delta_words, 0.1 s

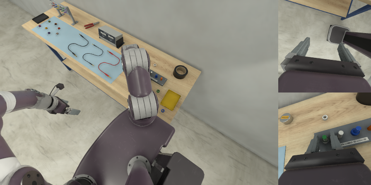R 63 841 625, 53 60 60, 75 1 -67, 38. L -385 647 219, 18 97 16, 83 -6 -56, 94. Camera 879, 0 90 44, 100 0 0

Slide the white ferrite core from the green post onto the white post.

R right 1 down 2 tipaway 0 L left 1 tipaway 0
